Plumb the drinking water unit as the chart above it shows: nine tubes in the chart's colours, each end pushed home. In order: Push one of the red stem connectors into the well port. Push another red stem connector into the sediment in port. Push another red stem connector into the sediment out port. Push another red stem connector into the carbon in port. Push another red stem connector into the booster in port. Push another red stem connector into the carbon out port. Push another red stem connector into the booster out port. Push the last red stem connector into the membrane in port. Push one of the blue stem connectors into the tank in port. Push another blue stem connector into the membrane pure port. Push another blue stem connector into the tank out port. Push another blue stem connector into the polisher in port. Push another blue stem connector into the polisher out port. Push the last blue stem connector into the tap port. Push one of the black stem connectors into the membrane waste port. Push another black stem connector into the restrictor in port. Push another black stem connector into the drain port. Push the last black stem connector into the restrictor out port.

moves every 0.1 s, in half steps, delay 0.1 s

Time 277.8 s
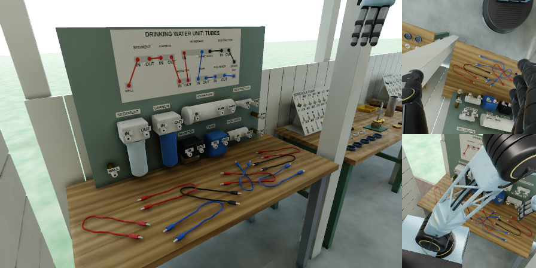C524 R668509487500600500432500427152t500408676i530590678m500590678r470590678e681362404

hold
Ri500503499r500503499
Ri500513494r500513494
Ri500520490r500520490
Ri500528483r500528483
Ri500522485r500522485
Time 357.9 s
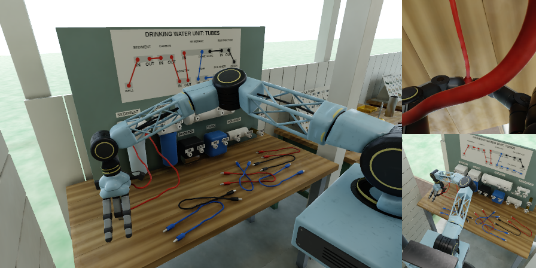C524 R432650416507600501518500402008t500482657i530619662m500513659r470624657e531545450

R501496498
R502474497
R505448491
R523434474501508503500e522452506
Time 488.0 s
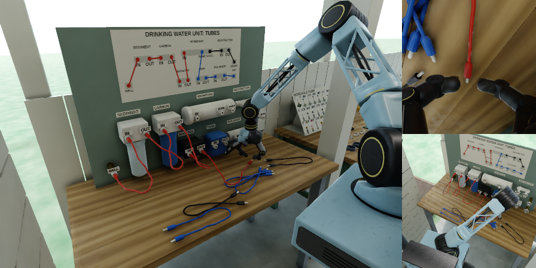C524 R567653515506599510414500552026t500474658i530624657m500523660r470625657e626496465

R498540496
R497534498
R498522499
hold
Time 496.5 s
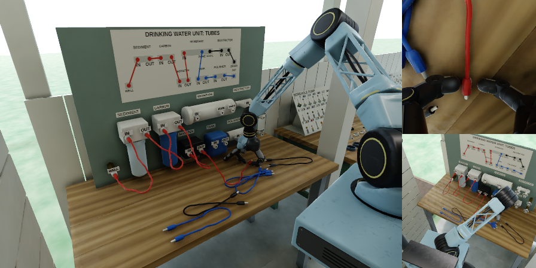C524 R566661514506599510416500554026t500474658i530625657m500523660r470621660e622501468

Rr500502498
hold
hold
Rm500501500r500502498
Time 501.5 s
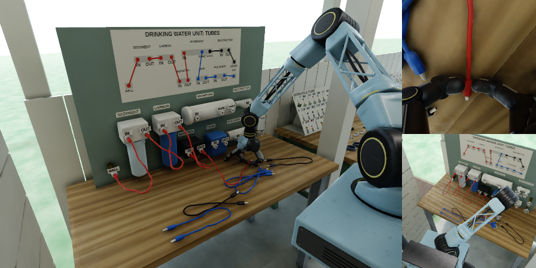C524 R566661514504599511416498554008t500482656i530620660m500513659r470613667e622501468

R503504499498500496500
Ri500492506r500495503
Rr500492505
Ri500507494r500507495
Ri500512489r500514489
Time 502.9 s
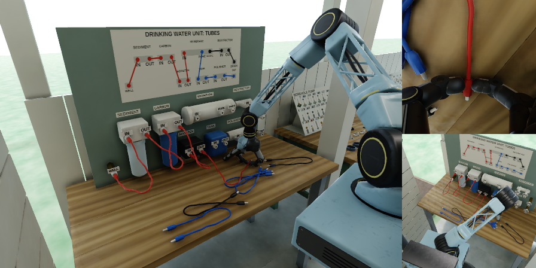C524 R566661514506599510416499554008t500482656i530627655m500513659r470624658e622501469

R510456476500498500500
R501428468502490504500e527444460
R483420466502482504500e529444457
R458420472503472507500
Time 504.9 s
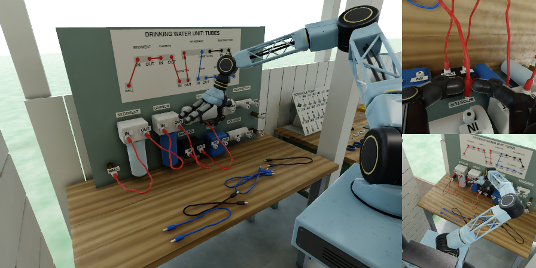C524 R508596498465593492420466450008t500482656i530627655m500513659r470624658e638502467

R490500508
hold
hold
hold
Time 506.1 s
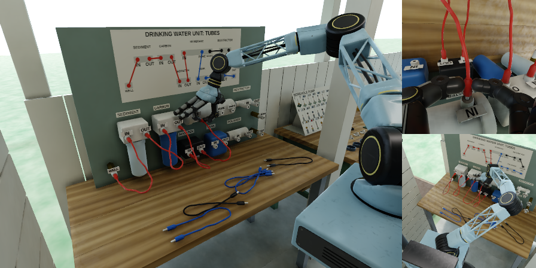C524 R503595505465593492420465451008t500482656i530627655m500513659r470624658e633505470

hold
R501500503
R499498502
hold
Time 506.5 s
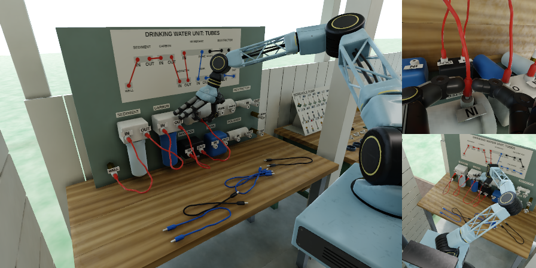C524 R503595505465593492420466451008t500482656i530627655m500513659r470624658e632505470

R494500506
R493500512
R491500515
R491500515
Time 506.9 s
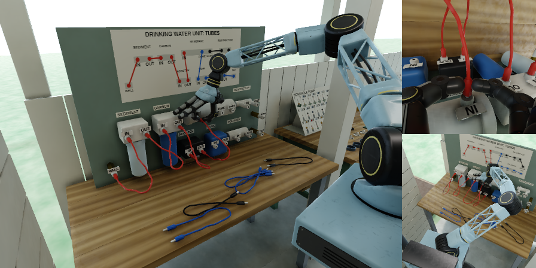C524 R502595506465593492420466451008t500482656i530627655m500513659r470624658e631505470

R490498517
R490500517
R492500514
Re499512506
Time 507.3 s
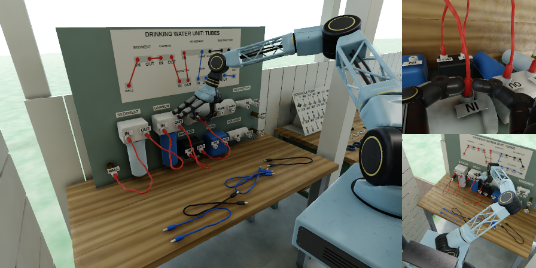C524 R501595508465593492420466451008t500482656i530627655m500513659r470624658e630506471

hold
hold
R496500502
R501500498
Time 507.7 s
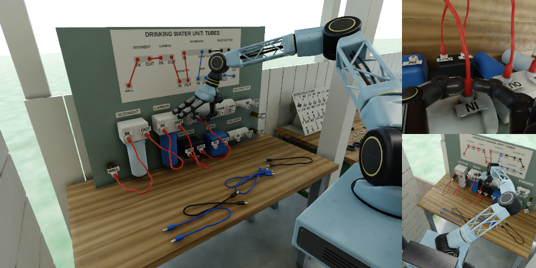C524 R501595508465593492420466451008t500482656i530627655m500513659r470624658e630507471

R501500498500500500500
hold
hold
hold
hold
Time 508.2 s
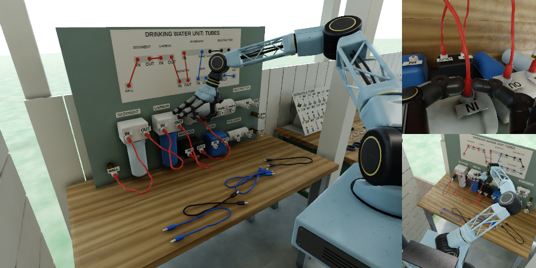C524 R502595508465593492420466451008t500482656i530627655m500513659r470624658e631507471

R499500497t500507496i500501499m500487493r500501499
Rt500500499i500501500m500499500r500501500
Rt500499500m500500501
Rm500501500
Rt500499500
Rm500501499
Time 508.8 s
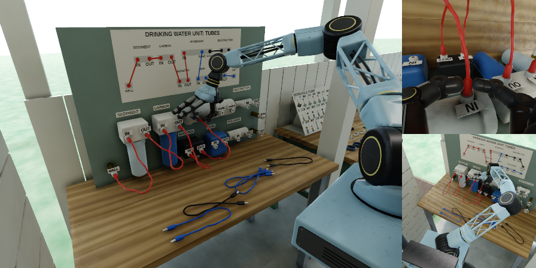C524 R502595507465593492420466451013t500479657i530628654m500515660r470624657e631507471

Rt500495500m500505499
R500500500t500493501i500499501m500509500
Rt500492502i500498502
Rt500497501m500504501
R502500501t500501501i500498502
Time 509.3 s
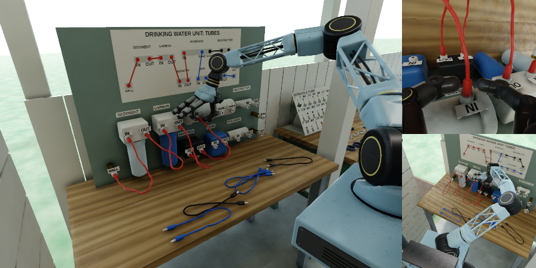C524 R501595507465593492420466451027t500473658i530627655m500523659r470624657e631507471

Rt500502500
hold
hold
hold
R517484487t500503500m500497500
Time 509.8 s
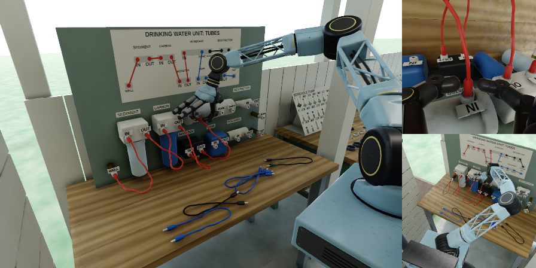C524 R502595507465593492420466451026t500474658i530625657m500523660r470624657e631507471

R537470473500502500500t500505500m500495500
R563466466500510500500
R579480466497520501500t500504500m500496500
R592498472496528500500t500500499m500498499e579454447
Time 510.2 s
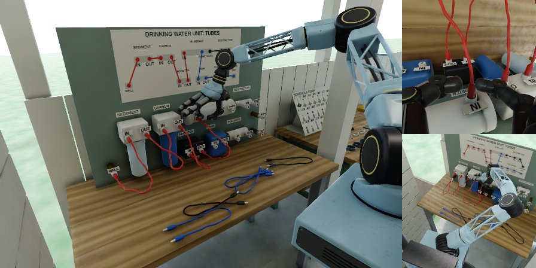C524 R510591502464593494418466455017t500478658i530625657m500519660r470624657e638501466

R601510477494534499500t500504497i500497503m500491496r500495504e578458444
R605520482494538499500t500501500i500499500m500499500r500500499
R605528484496540500500t500502499i500499501m500497499r500499501
R602536482497540498500t500500501i500502498m500504502r500503498
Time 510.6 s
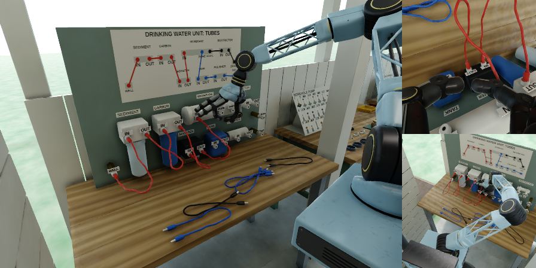C524 R533594498464593501408465481011t500480657i530623658m500515659r470623658e656488451

R599544480496542495500t500500501r500502499
R588554474495544492500
R579566466497544489500i500502498m500501501e472440446
R563576458498544485500e438440460
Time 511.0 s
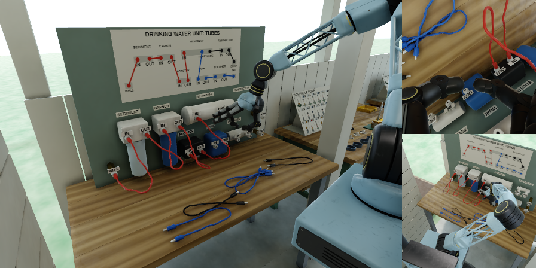C524 R550603494468594508406467507013t500480658i530622659m500517660r470625657e659479441

R546580455497542482500
R531578453495538481500e410466497
R526576450494536480500e430494519
R521576450494534480500e445516537
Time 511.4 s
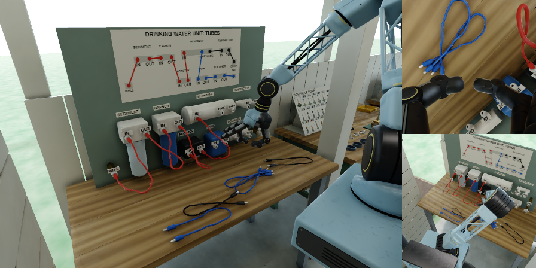C524 R560619485482598513409479535014t500480658i530622659m500517660r470625657e645470435

R512576449494534480500e437520542
R503574448493532481500e425522543
R502576450493528481500e421526546
R504576458491524483500
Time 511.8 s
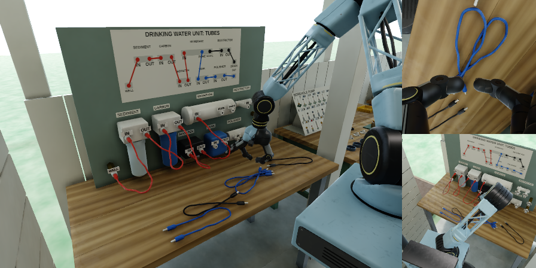C524 R563637473499600509419494558014t500480658i530622659m500517660r470625657e629475445

R503568472495516490500
R501552487496508495500
R501528491499504497500
R501508498
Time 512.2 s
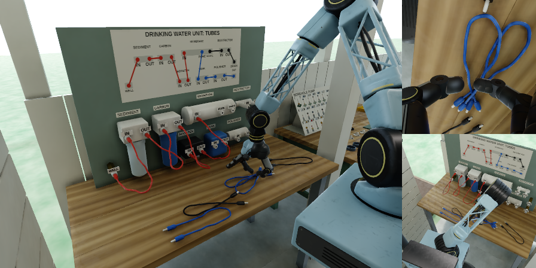C524 R564648469505600506424500565014t500480658i530622659m500517660r470625657e620481452

hold
hold
hold
hold
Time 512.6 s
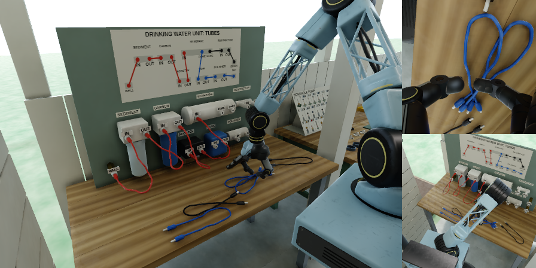C524 R564648469505600506424500565014t500480658i530622659m500517660r470625657e620480452

R500522488499490502500
R501542479499484502500e487526525
R501554479500484500500e479534531
R498548487500488500500
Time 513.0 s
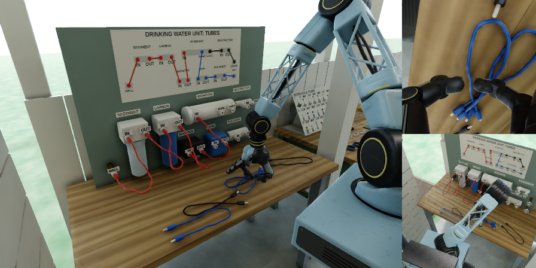C524 R564653466504600506420500560014t500480658i530622659m500517660r470625657e619483455

R500542493
R498534499
R500520500
R500510500i500502498
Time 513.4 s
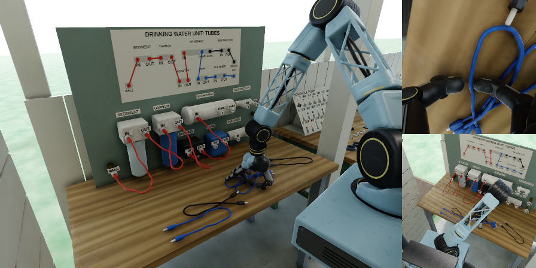C524 R564661465502600506417498556013t500481657i530625657m500517660r470625657e615489460

Ri500502498
hold
Ri500502498
Rt500503501i500499500m500497501
Rt500504501m500496501
Rm500495501
Rt500504500m500495500
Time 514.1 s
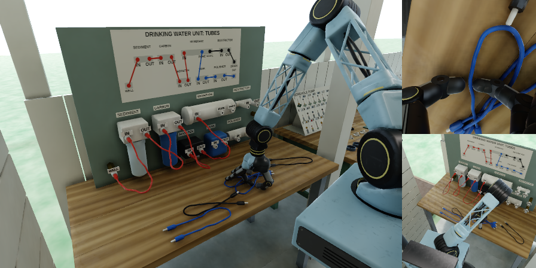C524 R563661465502600506417498556009t500483657i530624657m500515660r470625657e615489460

Rm500495500
Rt500503500m500495500
Rt500504500m500495500
Rt500499500m500499499
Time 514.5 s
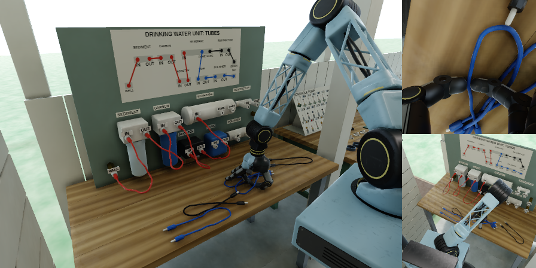C524 R563661465502600506418498557003t500485658i530624658m500511660r470625657e615489460

Rt500506497i500499501m500489494r500498502
Rt500512493i500496504m500480487r500494505
Rt500516490i500491507m500474482r500491508
Ri500489509r500492507
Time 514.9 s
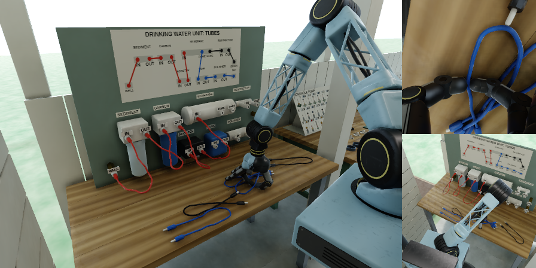C524 R563661465502600506418498556000t500486657i530624657m500510659r470623659e615489460

Ri500491508m500476484r500492506
Ri500493506r500492506
Rr500494504
Ri500492507r500495503
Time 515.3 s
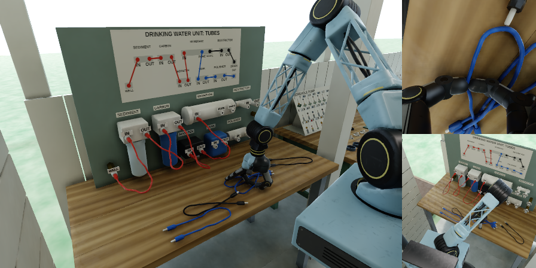C524 R563661465501600507417497556000t500487656i530624658m500508658r470613667e615489460

hold
Ri500503497r500506496
Ri500504496r500510492
Rr500511492
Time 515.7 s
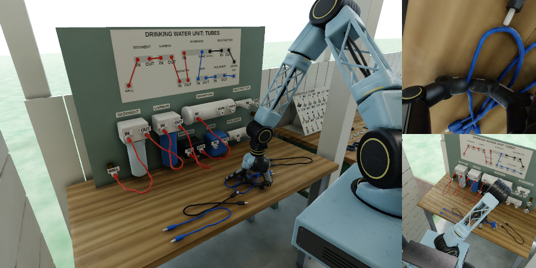C524 R563661465501600507417497556000t500487656i530624658m500508658r470613667e614489460

Ri500504497r500511490
Rr500510491
Rt500514492i500501499r500499501
Ri500499501r500495505
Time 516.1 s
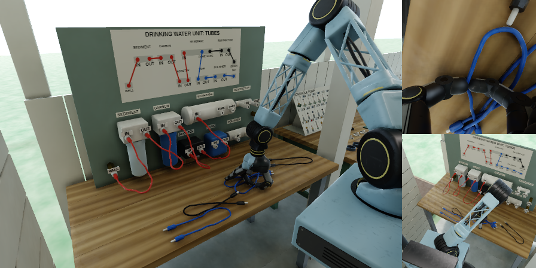C524 R564661465502600507417498556000t500487656i530627655m500508658r470623658e614489460

Rr500495505
Rr500498501
hold
Rr500499501
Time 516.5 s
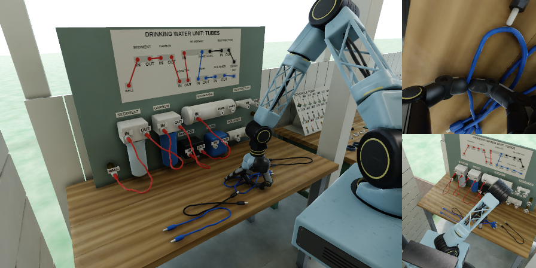C524 R564661465503600506417499556000t500487656i530628654m500508658r470619662e614489460

Rr500495504
hold
hold
R502484497r500496503
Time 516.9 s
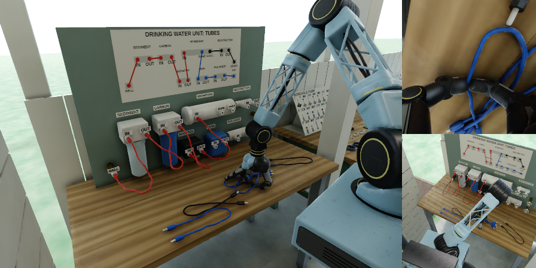C524 R563661465503600506417499556000t500487656i530628654m500508658r470617664e614489460

R504462493r500494505
R510440492499502497500r500494504e527454460
R515430490499506497500r500508494e536448452
R521422492498508499500r500512490e545442441
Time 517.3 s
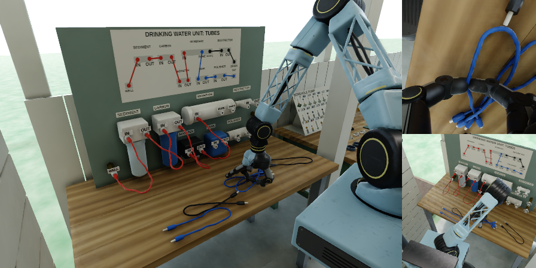C524 R565653464504600506418500557000t500487656i530626655m500508658r470611668e619481453

R526416492498510499500r500512490e549438434
R535416493498512499500e552440429
R542422497500516500500r500506495e553444427
R555436505500522500500e554454430
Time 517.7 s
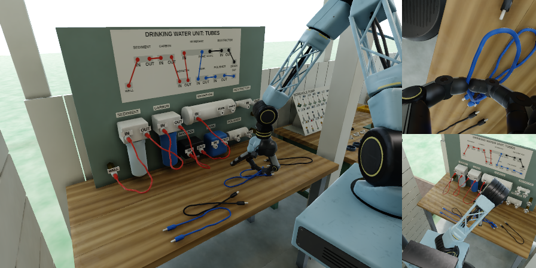C524 R570638463505600506422500562000t500487656i530626655m500508658r470620661e626471442

R569450514498526499500r500505495e552464438
R570468516497526501500e543478456
R560484517497524501500e534486471
R535494512e517496487
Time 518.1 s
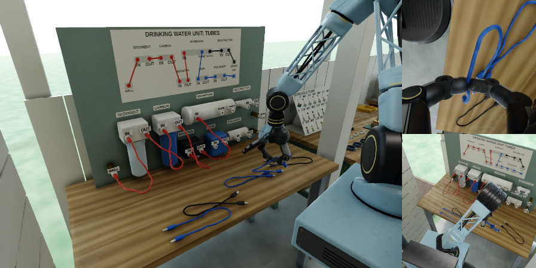C524 R583627465505600505434500576000t500487656i530626655m500508658r470626656e637463428

Re505500496
R502500501501502498500
hold
hold
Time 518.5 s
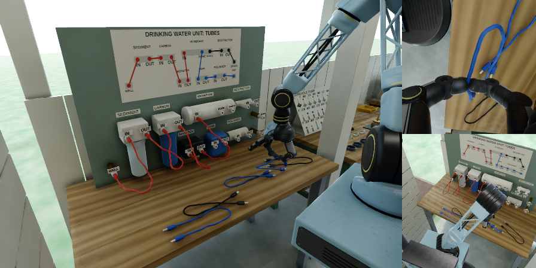C524 R586626466506600504438500579000t500487656i530626655m500508658r470626655e638462427

hold
hold
hold
R498500499
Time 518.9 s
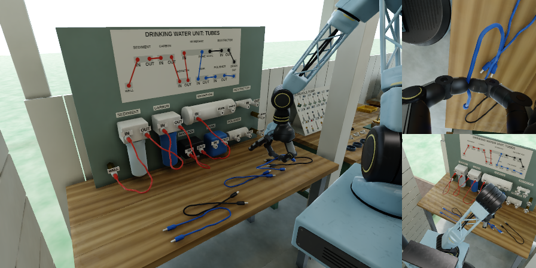C524 R587626466506600504438500579000t500487656i530626655m500508658r470626655e638462427

hold
hold
hold
hold
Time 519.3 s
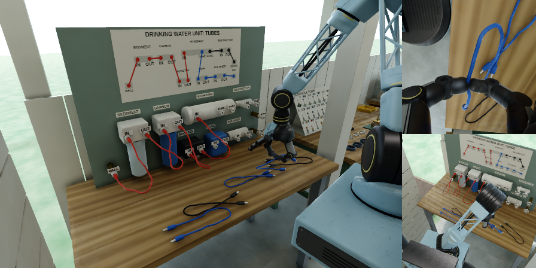C524 R586627466506600504438500579000t500487656i530626655m500508658r470626655e637462427

hold
hold
hold
hold
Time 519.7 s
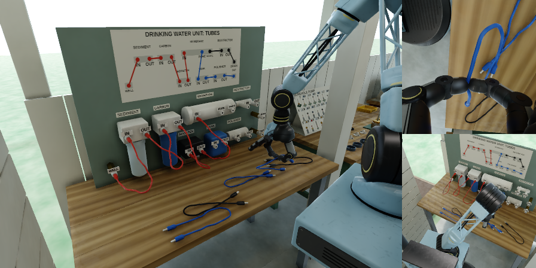C524 R586627466506600504438500579000t500487656i530626655m500508658r470626655e637462427

R500504500
R500522500500502500500
R501546498500504500500e490524540
R501566498500506500500e479536558
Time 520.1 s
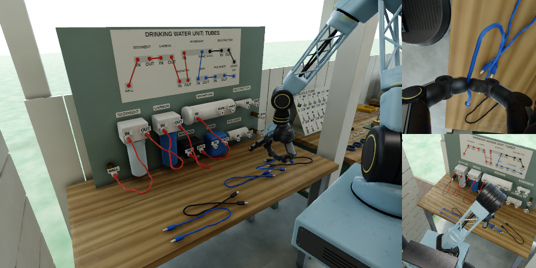C524 R586628466506600504439500579000t500487656i530626655m500508658r470626655e637463428

R501576498500508500500e468540565
R501578498500510500500e461542565
R499578497503510499500e457544560
R499568497503508499500e460540551
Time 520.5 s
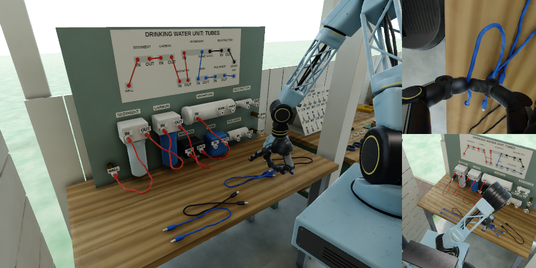C524 R587645466506600503444501583000t500487656i530626655m500508658r470626655e630474444

R496556495e463534541
R495542497500502500500e469526532
R496536495500502500500e473522526
R493530496e477522523
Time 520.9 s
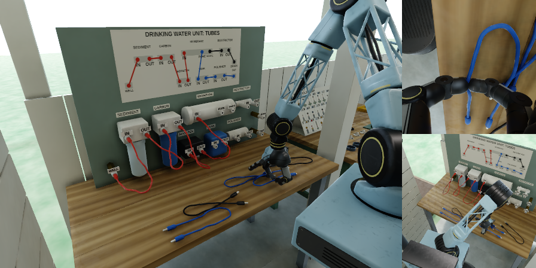C524 R586656465506600503447501585000t500487656i530626655m500508658r470626655e623480452

R495528497503502499500e481520519
R497516498e487512513
Re495504504
R500498500
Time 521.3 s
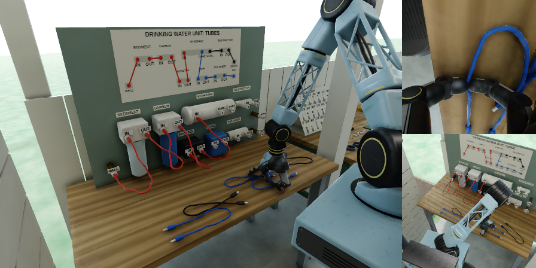C524 R585661464506600504448500585000t500487656i530626655m500508658r470626655e621483455

hold
hold
Rt500496502i500498502m500507502r500498502
Rt500491502m500513502
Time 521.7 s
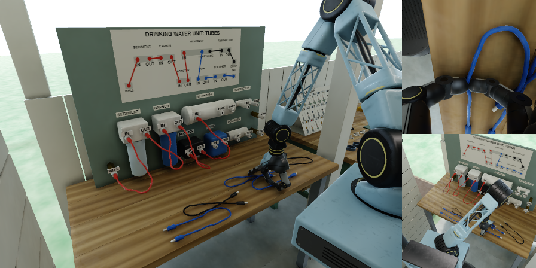C524 R585661464506600504448500585000t500487656i530626655m500508658r470626655e621483455

Rt500486502i500499501m500518502
Rt500485501m500516500
Rt500487501m500506500
hold
